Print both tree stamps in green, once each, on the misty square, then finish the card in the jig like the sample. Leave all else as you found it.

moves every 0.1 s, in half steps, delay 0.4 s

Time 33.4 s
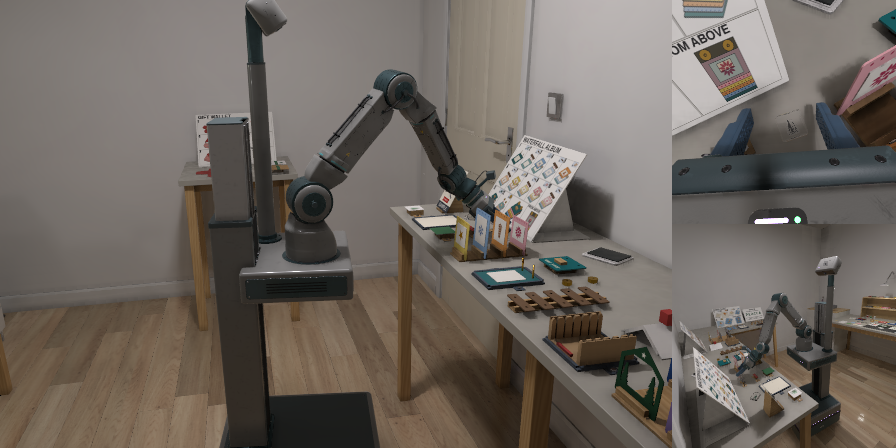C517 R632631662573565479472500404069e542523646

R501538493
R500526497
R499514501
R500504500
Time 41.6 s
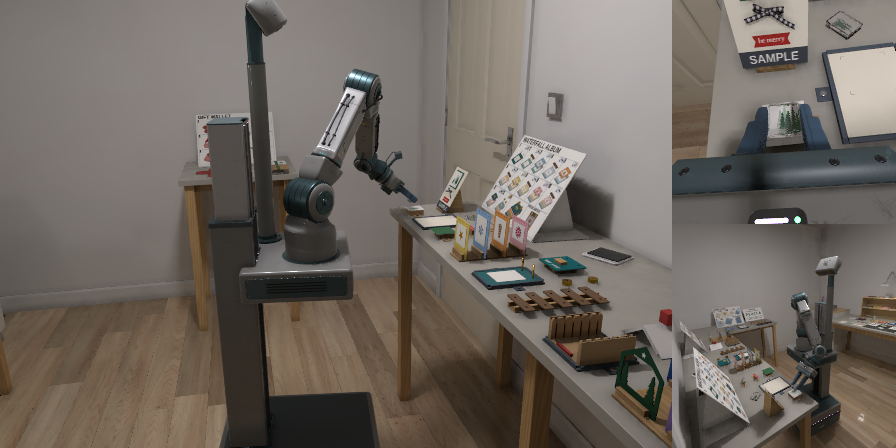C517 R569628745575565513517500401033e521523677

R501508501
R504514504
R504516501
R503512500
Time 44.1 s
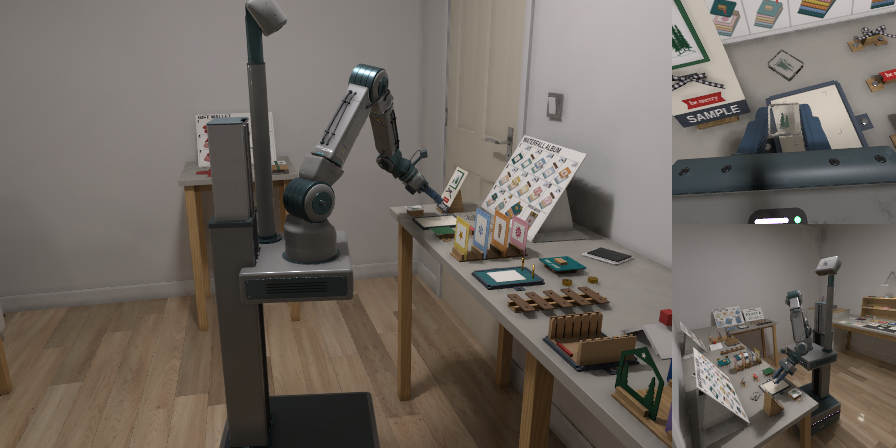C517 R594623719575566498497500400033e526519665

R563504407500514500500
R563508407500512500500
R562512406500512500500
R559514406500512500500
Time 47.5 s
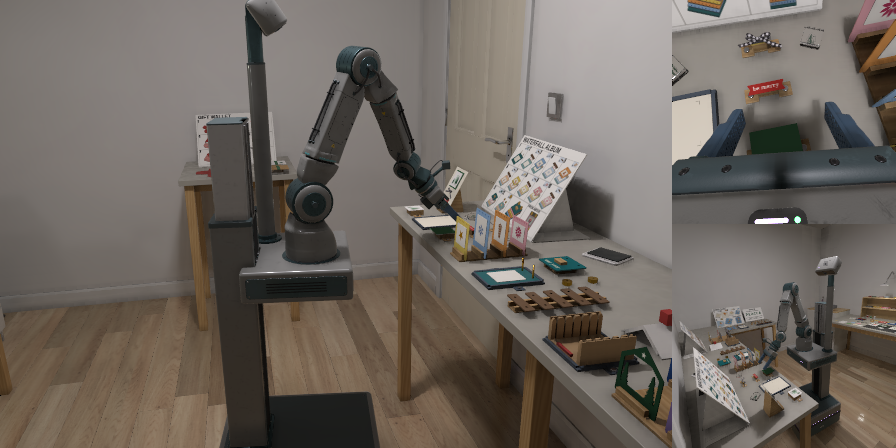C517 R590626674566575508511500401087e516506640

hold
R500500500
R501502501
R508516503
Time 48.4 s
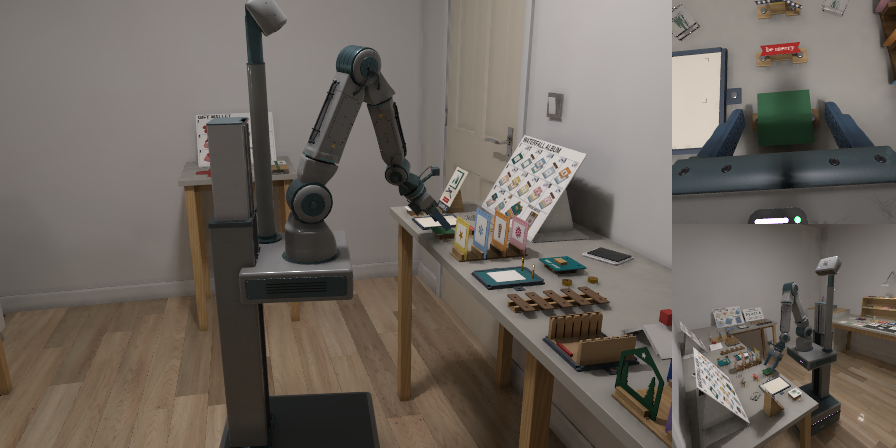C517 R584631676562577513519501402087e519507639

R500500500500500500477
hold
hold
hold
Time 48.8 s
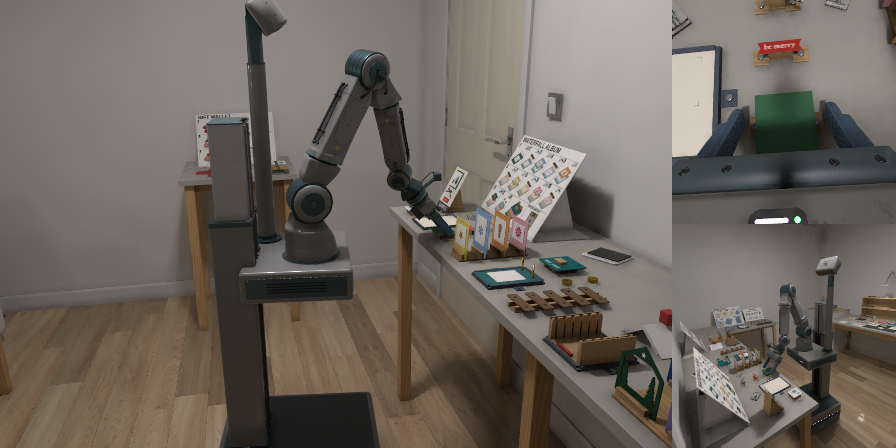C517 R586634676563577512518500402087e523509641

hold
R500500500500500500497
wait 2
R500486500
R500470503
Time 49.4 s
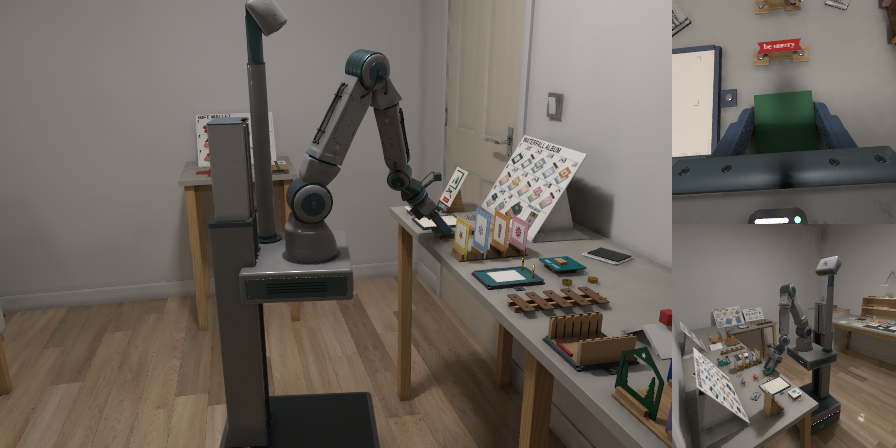C517 R586634676563577512518500402066e523509641

R504458524
R511458551
R518472575
R521486586
R525502591
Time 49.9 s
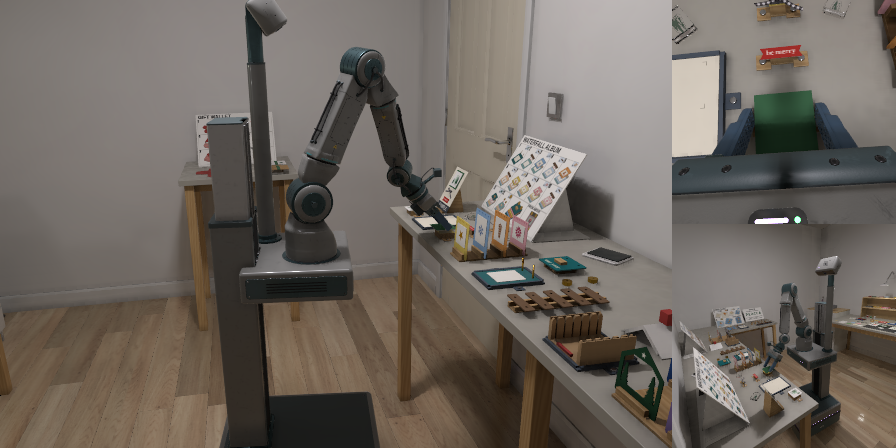C517 R586630677563577512518500402066e520508640

R525514591
R522528585
R519534577
R517534560
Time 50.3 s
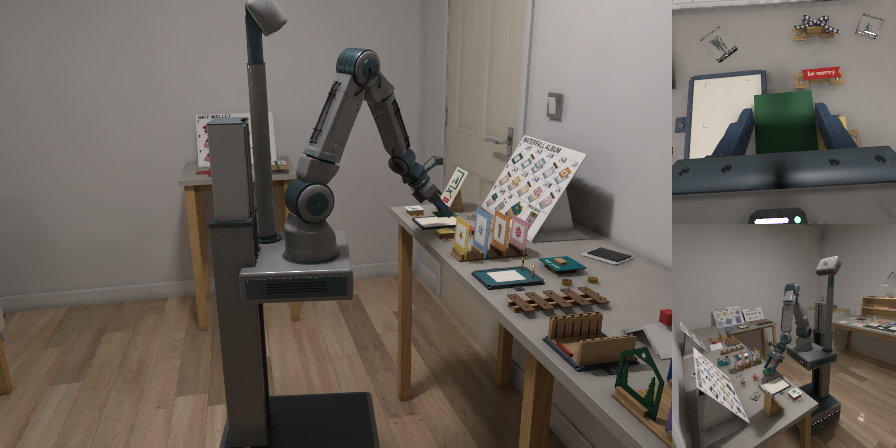C517 R591625696563577511518500402066e519509649

R511528540
R506516517
hold
hold
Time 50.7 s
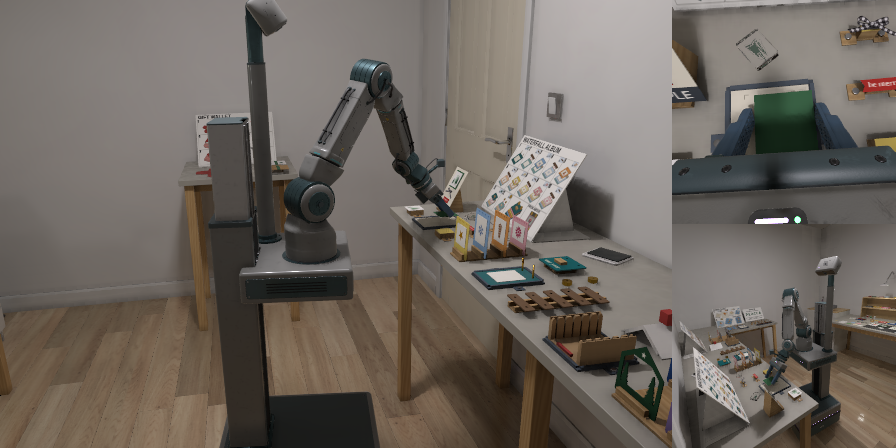C517 R594631712563577511518500402066e527516657

hold
R500500500
R500504500
R500512500
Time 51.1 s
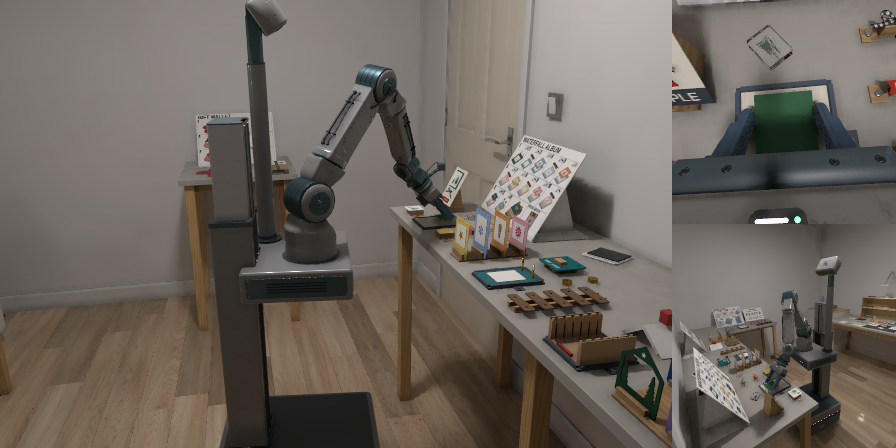C517 R595634715563577511518500402066e530519661

R500514500
R500510500
R500504500
hold
R500500500501500501509
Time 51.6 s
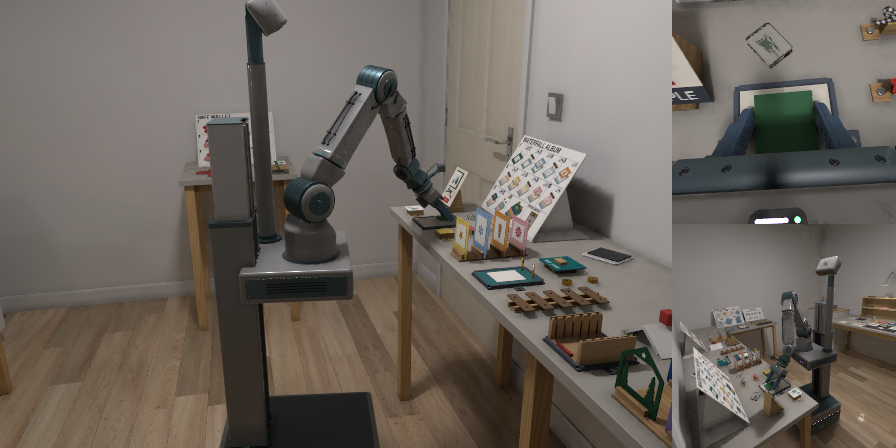C517 R595636715563577511518500402066e531521662

hold
hold
hold
hold
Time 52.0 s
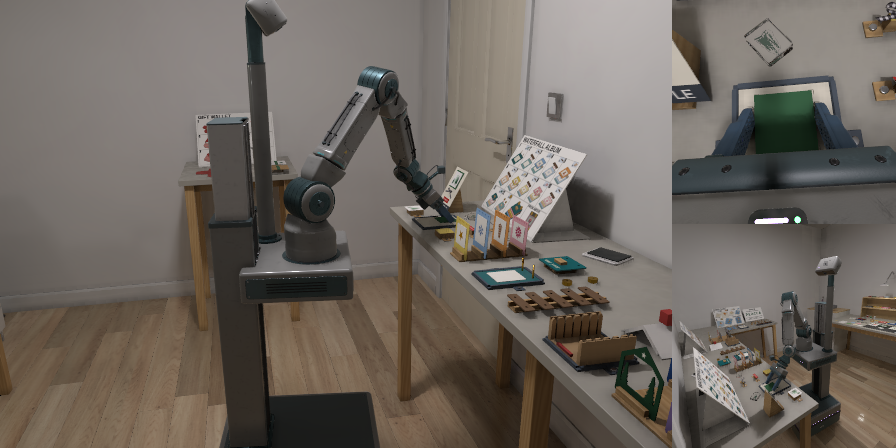C517 R595637715563577512518500402066e532521662

hold
R501494499
R500490500500500500460
R500492500500500500460
R500496500500500500463
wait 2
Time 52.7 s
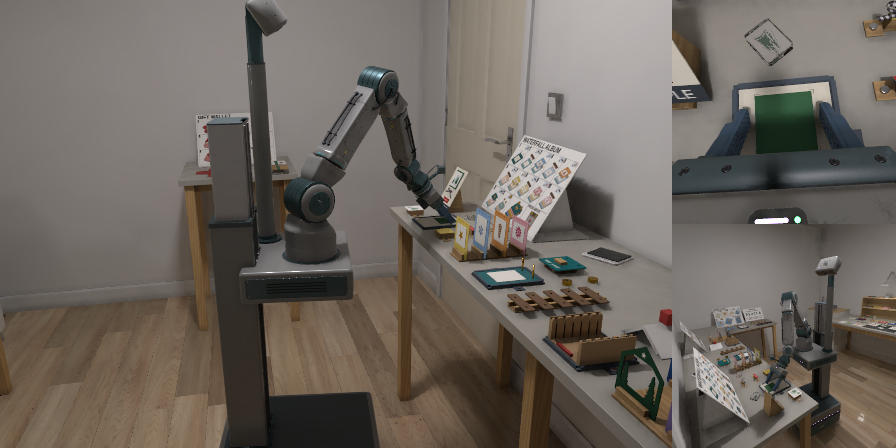C517 R596637715562577512518500402075e531521662

hold
hold
R500504500
R500510500
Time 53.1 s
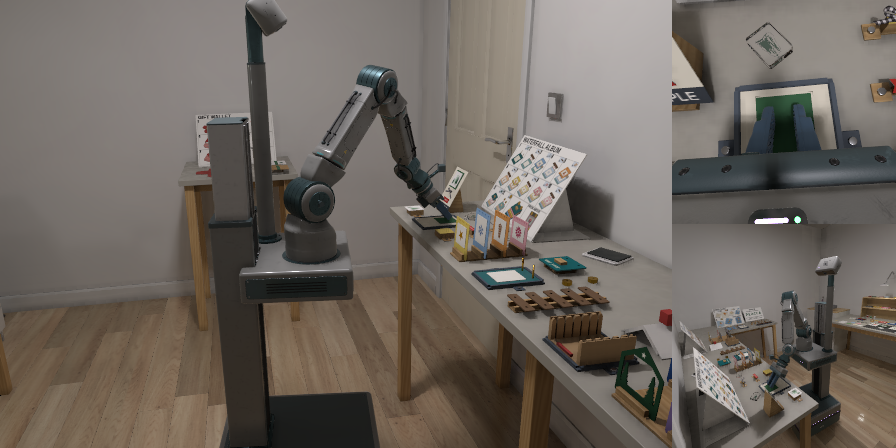C517 R596635715562577512518500402021e531520661

R500512500
R500510500
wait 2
R499494499
R496478501
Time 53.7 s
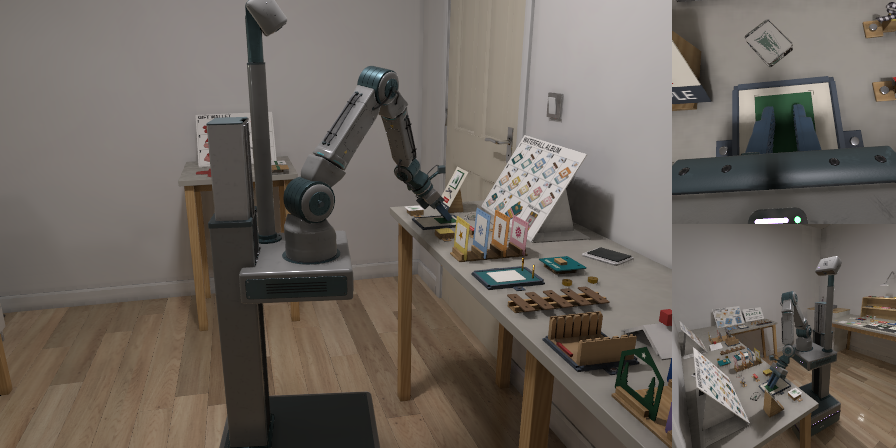C517 R596637715563577512518500402021e532521662

R486458514499500499500
R470448532500498497540
R456456552501500493540
R447470563501500490540
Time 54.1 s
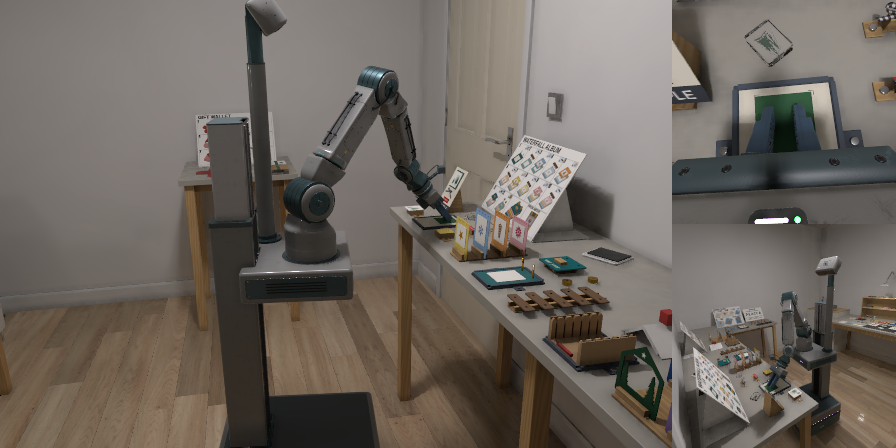C517 R595637715563577512518500402021e531521662

R442484569503500489520
R439494569503500489500
R440504567502500487500
R443512562501500490500e480522556
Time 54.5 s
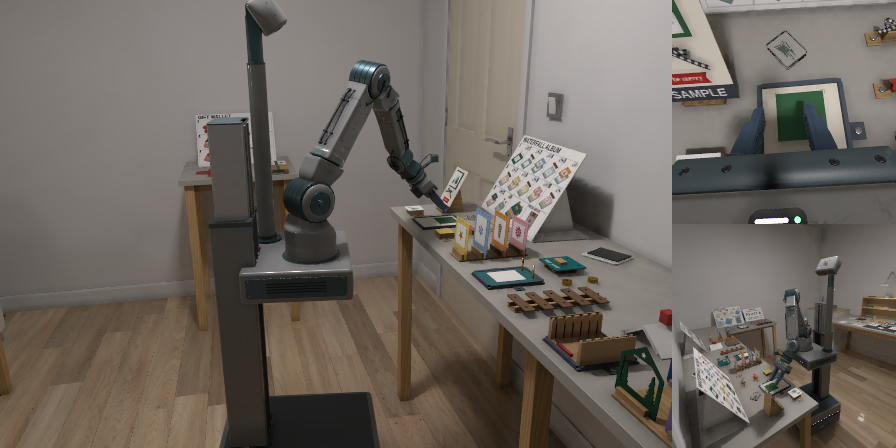C517 R590627722565575512518500402057e525517662

R454516548501500493500e484520547
R467516532
R484512515
hold
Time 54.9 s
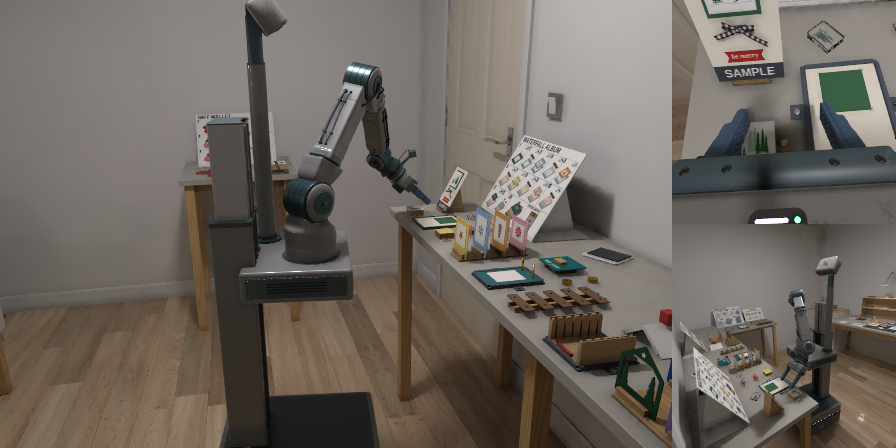C517 R575626738572569514519500402077e519520674

hold
hold
R500500500
hold
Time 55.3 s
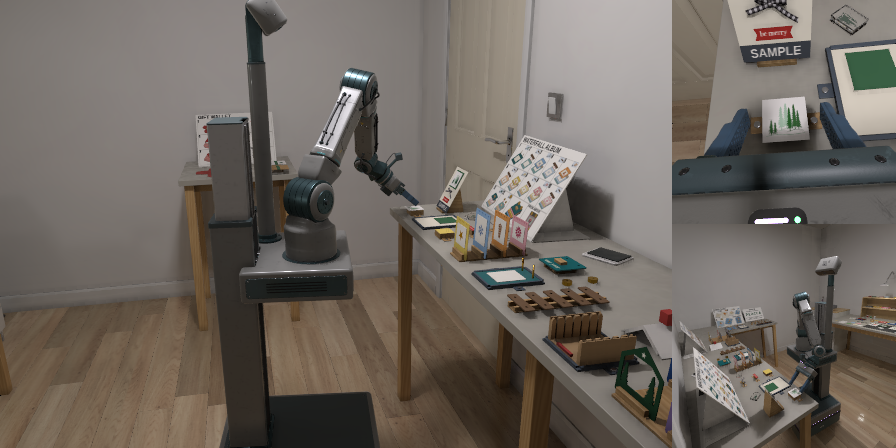C517 R569629744573567514518500402077e518522678

R504508501
R516524504
R517528506
R508520503
R500508500
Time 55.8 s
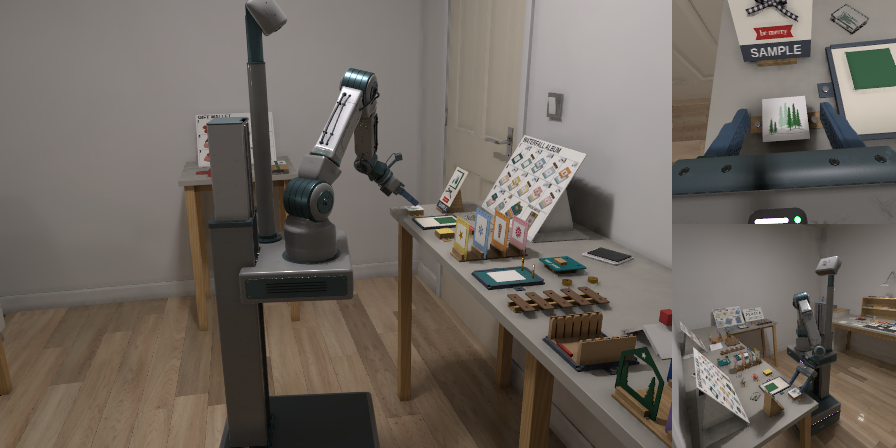C517 R569629744573567514519500402077e519523679

hold
hold
R500500500500500500477
hold
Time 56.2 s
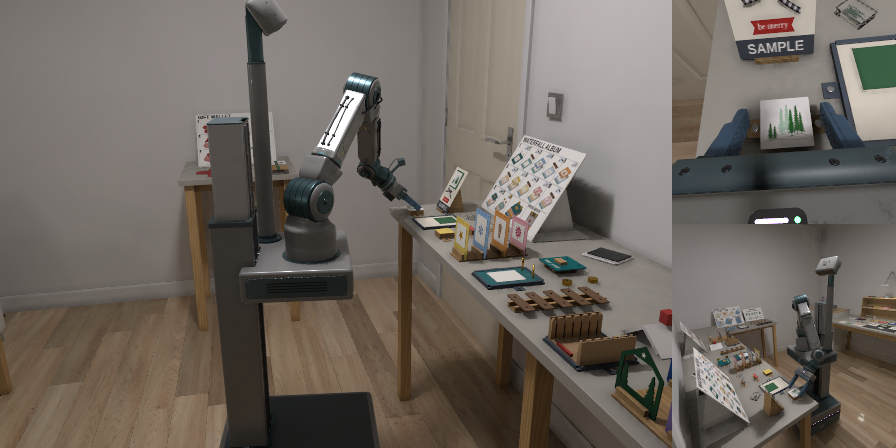C517 R571634745573567514518500402077e521526681

hold
hold
hold
R500500500501500499496
hold
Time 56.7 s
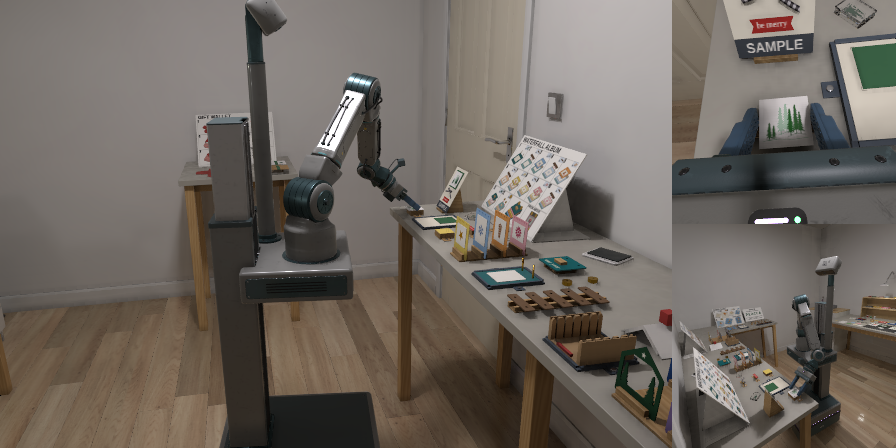C517 R572634745573567513518500402057e521526681

R500500500500500500500
hold
R500496500
R500480500
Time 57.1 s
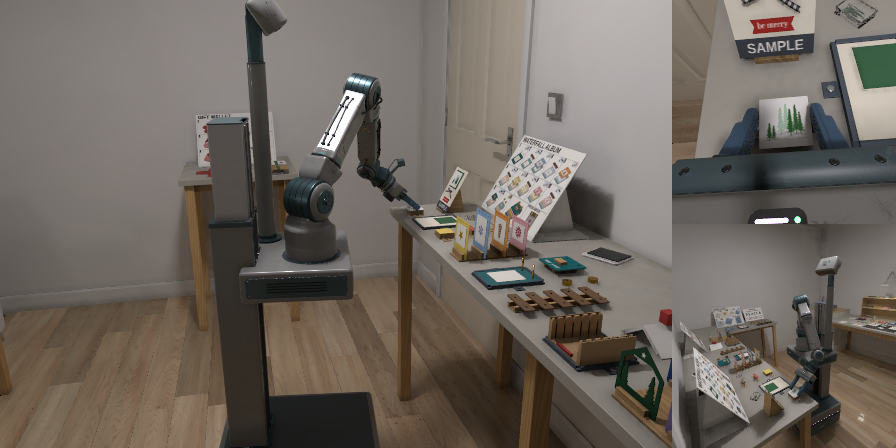C517 R571634745573566514518500402057e521526681

R503462494
R524456468
R547460440
R563478421
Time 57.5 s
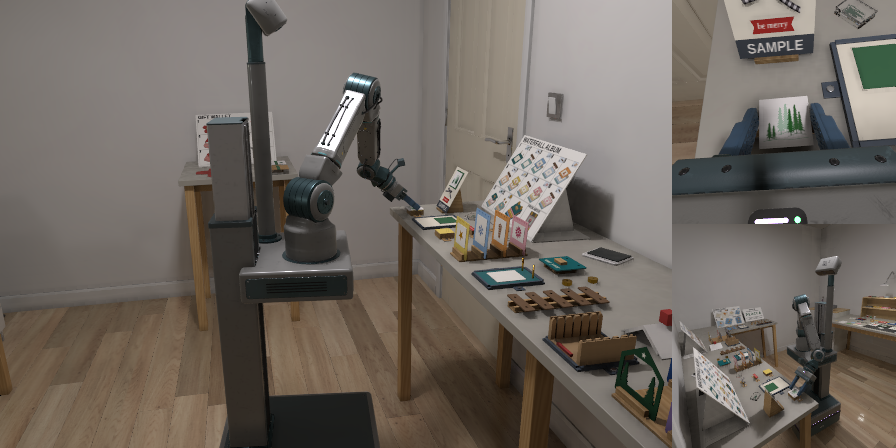C517 R572632745573567514518500402057e520525680

R567500417
R567522417
R563534421
R547540437
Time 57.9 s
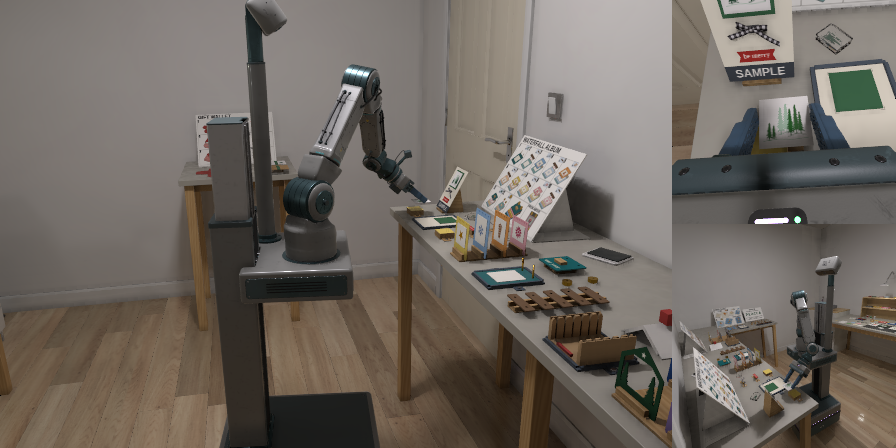C517 R580624734573567514519500402057e520518670

R531538458
R514522480
hold
hold
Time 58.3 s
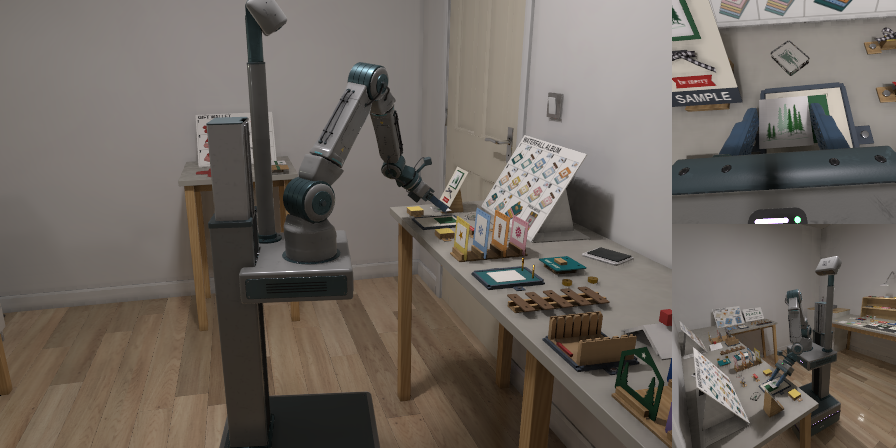C517 R592630719573567514518500402057e525518665

hold
R500506500
R500512500
R500512500
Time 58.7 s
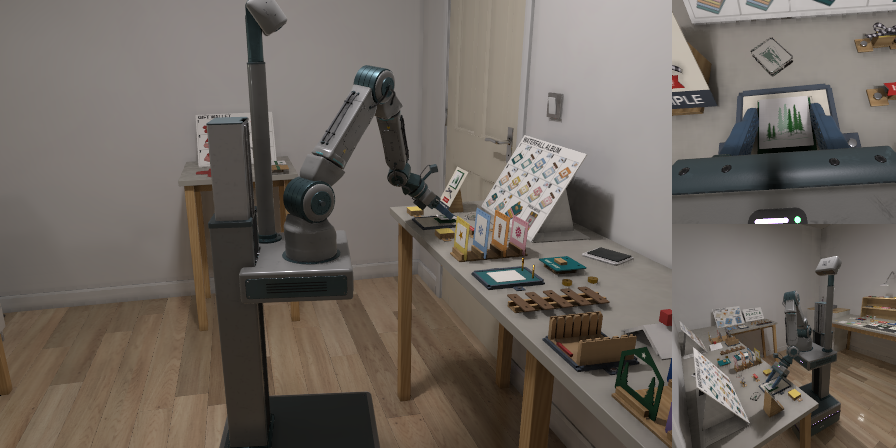C517 R595634715573567514518500402057e529520665

R500508500
hold
R500500500500500500510
R500500500500500500509
